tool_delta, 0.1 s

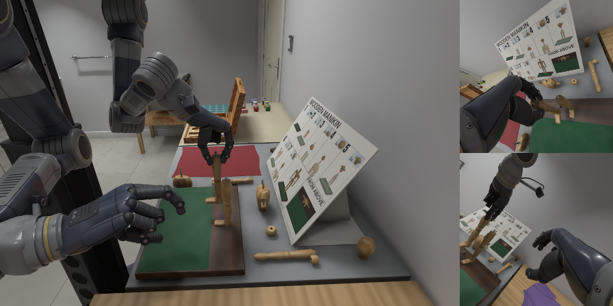R -114 283 310, 70 64 30, 59 -76 26, 50, tips 15 15 125, 24 79 126, 6 79 125, -10 40 66, -21 39 60. L -41 288 535, 0 100 0, -86 -1 -51, 17, tips 15 -29 124, 24 -59 125, 6 -63 125, -10 -43 56, -22 -41 51. Base. Camera 491, -1 46 89, 100 3 0

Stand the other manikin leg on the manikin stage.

R500500500t500500500i500500500m500500500r500500501l500500500 L508486510501500500485t503479493i498511496m499512495r500501500l501501501 B500500500
